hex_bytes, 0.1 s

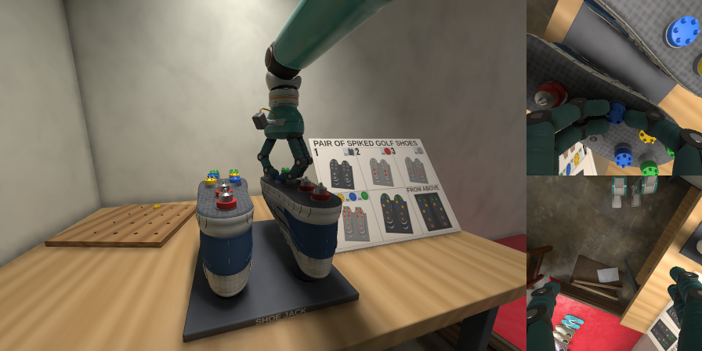R 325 -88 12, 0 100 0, -69 0 72, 126, tips 0 -75 146, 12 74 147, -12 74 147. L 41 81 375, 0 100 0, -72 0 69, 14, tips 0 19 129, 12 -13 130, -12 -12 129. Base. Head 46 11. Camera 257, 0 19 98, 100 0 0

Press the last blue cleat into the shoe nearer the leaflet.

8008008008008008000008008008008008008008008008008008007CA800800800FF9800800800800800800800800800800800800800800
